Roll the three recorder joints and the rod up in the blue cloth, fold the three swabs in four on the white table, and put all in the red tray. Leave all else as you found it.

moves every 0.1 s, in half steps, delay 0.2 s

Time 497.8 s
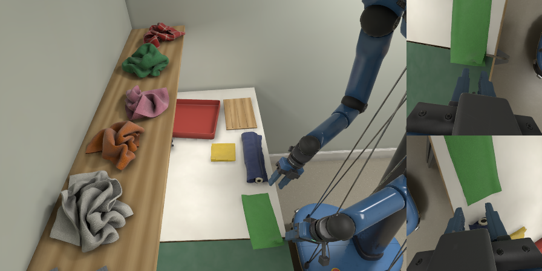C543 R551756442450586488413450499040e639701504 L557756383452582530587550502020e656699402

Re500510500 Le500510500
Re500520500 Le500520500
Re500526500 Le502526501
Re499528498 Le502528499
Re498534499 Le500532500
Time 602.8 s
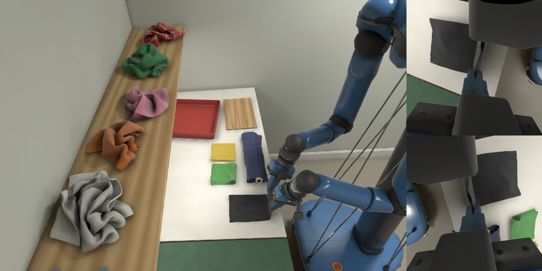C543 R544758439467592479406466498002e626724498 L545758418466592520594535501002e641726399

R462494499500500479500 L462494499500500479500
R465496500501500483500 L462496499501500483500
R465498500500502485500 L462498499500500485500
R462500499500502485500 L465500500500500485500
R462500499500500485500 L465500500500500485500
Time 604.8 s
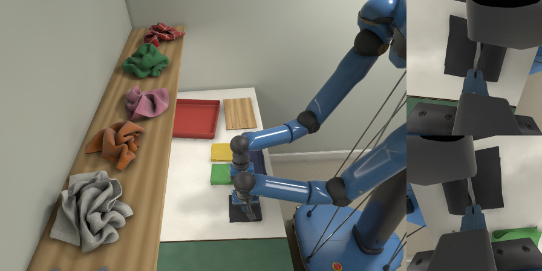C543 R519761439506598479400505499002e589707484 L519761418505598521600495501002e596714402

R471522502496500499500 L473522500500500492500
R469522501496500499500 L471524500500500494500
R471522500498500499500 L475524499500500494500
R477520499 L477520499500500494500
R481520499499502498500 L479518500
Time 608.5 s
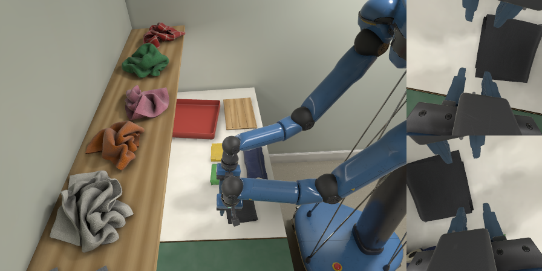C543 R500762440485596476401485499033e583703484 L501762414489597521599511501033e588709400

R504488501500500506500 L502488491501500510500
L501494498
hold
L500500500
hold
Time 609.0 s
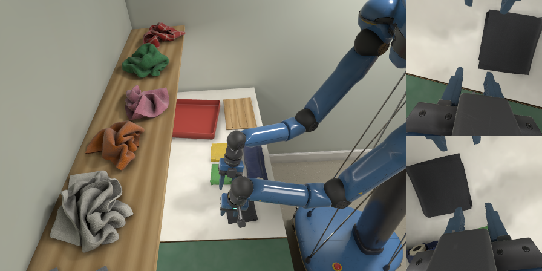C543 R501756440480595475402479499040e586706485 L502757410479596521598521502040e593712399

R502500499503498497500 L501498498498500501500
R507502494508498493500 L506494492
R511506488512498492503 L511490486498500499500
R518508482514496492500 L517486478496498499500
R524512476514496490500 L521480471
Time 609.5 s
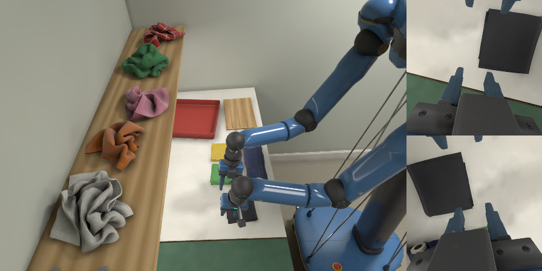C543 R502757440483596478402482497040e585705484 L503756410479596520598521501040e594713399

R526514474514498490500 L524476468498500501500
R528518473514498490500 L525476465498500499500
R526518474512496490500 L525476464496500499500
R525520478512496490503 L523476466
R518520482514498490500 L523480470498500501500
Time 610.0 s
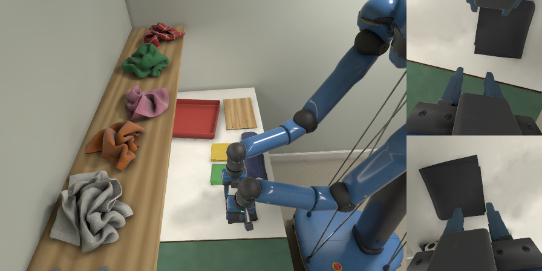C543 R508761433493599491401492493043e582700477 L508751402479596517598521502040e598715397

R513524486510498493500 L518484476498498499500
R510526491 L511488482496498499500
R507530496 L506492492
R503530497500500500500
R503526497
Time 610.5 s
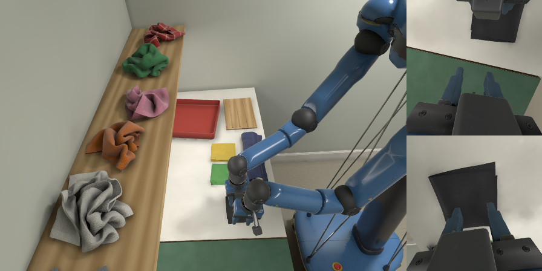C543 R512768429500600500401500490046e579693470 L513746394479597514598521502040e600716395

R502520499
R500514500
R500510500
R500506500
hold
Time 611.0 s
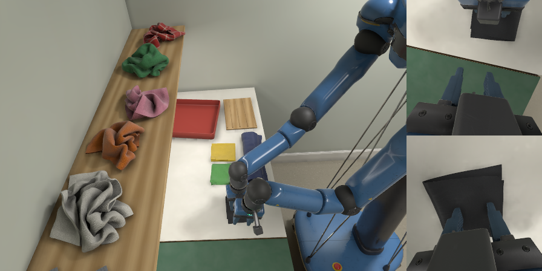C543 R513774428500600500401500490046e577690468 L514746394479597514598521502040e601716395

hold
hold
L499500498
R505504503
R512504505500502500500
R523504508499504498500
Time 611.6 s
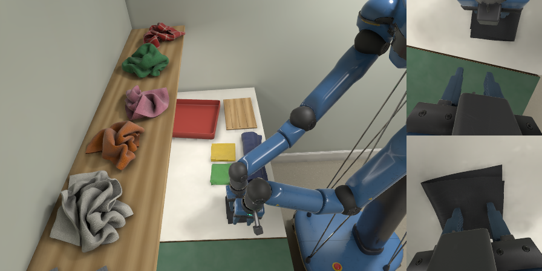C543 R513775428500600500401500490046e577689468 L514746394479597514598521502040e600716395

R536502510499504498497
R550502514502504499509
R559502516502504499500
R563502517499504498490
R566502518499504498500
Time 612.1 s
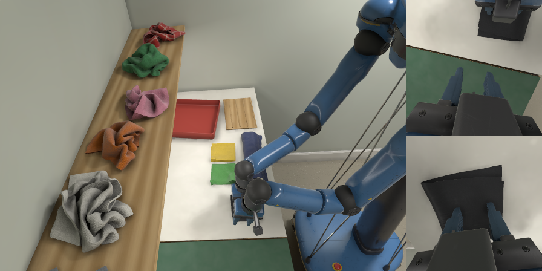C543 R520775430499600500400499493046e586701473 L514746394479597514598521502040e600716394

R566504520
R564504519501504498500
R561502517501504498500
R555502515499504498509
R541502513499504498500
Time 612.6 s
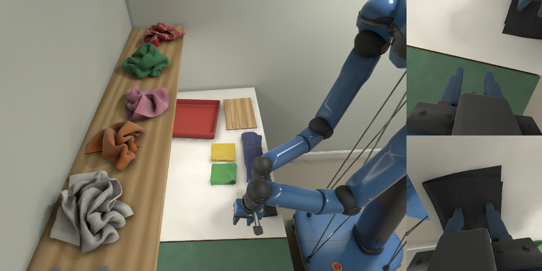C543 R537775434499600500400499497037e602714481 L514746394479597514598521502040e600716395

R529502508501504498500
R518502505
hold
hold
hold
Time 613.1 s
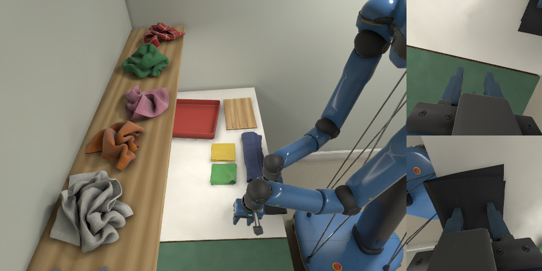C543 R546775437500600500400500500046e610718486 L514746394479597514598521502040e600716395

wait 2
R502494501
R502486501
R502478499
R502472499499500502500
R504472499498500513500
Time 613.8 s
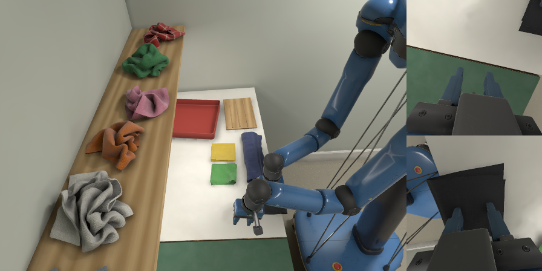C543 R547772437500600500400500500046e610718486 L514746394479597514598521502040e600716395

R511476501495498524500
R520478503494498529500
R526478503494498529500
R530480502492498529500
R532484501492496529500
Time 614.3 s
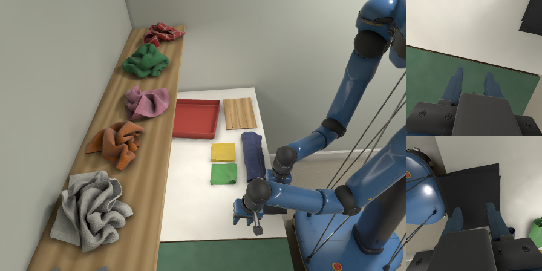C543 R550766437482598496402482499046e618722490 L514746394479597514598521502040e600716395

R530490502494496529500
R528494502493498527500
R526498503493498527500
R526502503493496527503
R526506503493494525500
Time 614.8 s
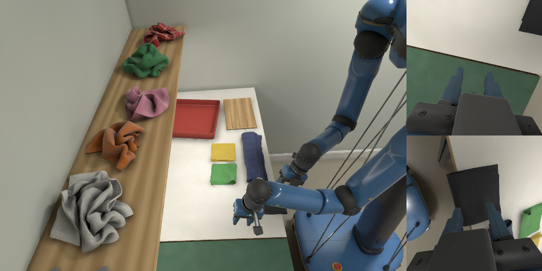C543 R558763438454588488412453499046e636725505 L514746394479597514598521502040e600716395

R526508503494494523500
R525508501495496524500
R521508500493496525500
R515508502495496524500
R511506501494496523500
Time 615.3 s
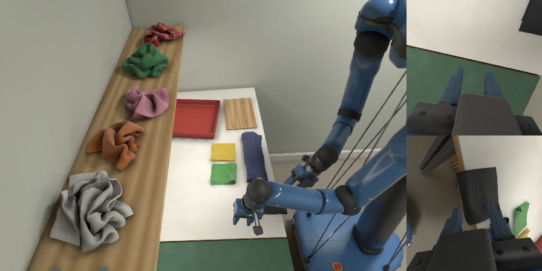C543 R565764438437575482424435498049e644725515 L514746394479597514598521502040e600716395

R506504500496498514500
hold
hold
hold
R497506497502500499505
R496512495502502499508
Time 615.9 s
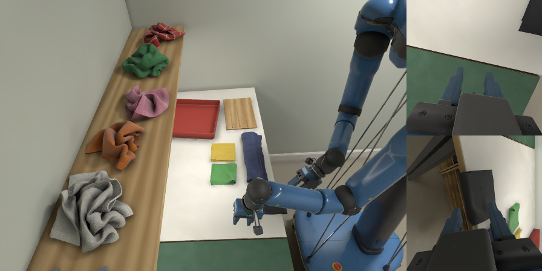C543 R567765438428565478433426499049e646724522 L514746394479597514598521502040e600716395

R493520492
R490526488502502499511
R488528489502502501500
R489528493502502501500
R491526497502504501500
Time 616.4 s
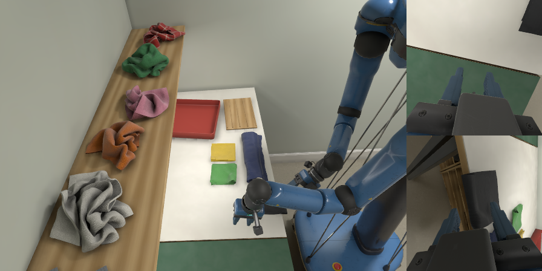C543 R565770437428566480433426499060e645725519 L514746394479597514598521502040e600716395

R489522499503504503500
R489518499503502503500
R485514500503502503500
R479508500501502504500
R475500499
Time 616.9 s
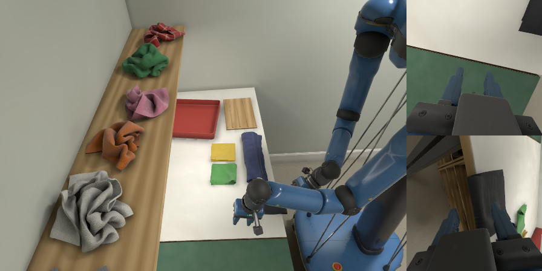C543 R562777435425565484435424499060e642725515 L514746394479597514598521502040e600716395

R473496500
R477492500
R487482500
R496470499
R500466500
